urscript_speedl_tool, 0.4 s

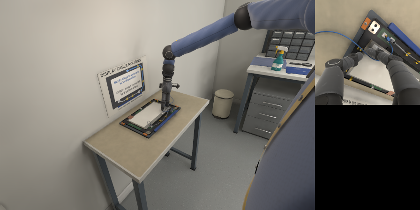R 25 609 999, -10 99 -3, -8 -4 -100, 36, tips 0 -24 177, 15 8 177, -15 61 178. Base. Camera 1468, -3 52 85, 100 5 0

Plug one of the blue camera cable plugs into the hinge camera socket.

speedl(in_tool([0.000, 0.001, 0.000, 0.00, 0.00, 0.00]), a=5)
rq_move(217)
set_thumb([0.000, 0.033, -0.002])
set_index([0.000, 0.000, 0.000])
set_middle([0.000, 0.000, 0.000])
set_base([0.000, 0.000, 0.000])
